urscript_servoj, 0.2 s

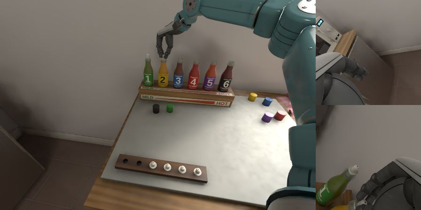R joints -38 128 52 66 113 -51 -1, 677 -426 238, 10 2 -99, 99 13 10, 6, tips 15 34 124, 24 54 126, 6 57 126. L joints 126 84 -58 118 96 -105 34, 402 398 323, 0 0 -100, -100 0 0, 96, tips 15 12 123, 21 -106 124, 4 -106 125. Torso joints 183. Base. Head -36 39. Camera 194 -50 446, 63 -45 -63, -58 -81 0
servoj([-0.6565, 2.2313, 0.9141, 1.1483, 1.9783, -0.8929, -0.0144]) # right
rq_move(238) # right
set_thumb([0.015, 0.034, 0.124]) # right
set_index([0.024, 0.054, 0.126]) # right
set_middle([0.006, 0.057, 0.126]) # right
servoj([2.1985, 1.4705, -1.0186, 2.0519, 1.6823, -1.8348, 0.5895]) # left
rq_move(0) # left
set_thumb([0.015, 0.012, 0.123]) # left
set_index([0.021, -0.106, 0.124]) # left
set_middle([0.004, -0.106, 0.125]) # left
set_torso([0.183])
set_base([0.000, 0.000, 0.0000])
set_head([-0.6198, 0.6762])

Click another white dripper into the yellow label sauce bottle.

servoj([-0.6540, 2.2313, 0.9118, 1.1519, 1.9750, -0.8921, -0.0077]) # right
rq_move(223) # right
set_thumb([0.015, 0.030, 0.124]) # right
set_index([0.024, 0.060, 0.126]) # right
set_middle([0.006, 0.062, 0.126]) # right
servoj([2.1978, 1.4714, -1.0189, 2.0523, 1.6822, -1.8339, 0.5892]) # left
set_base([0.000, 0.000, -0.0001])
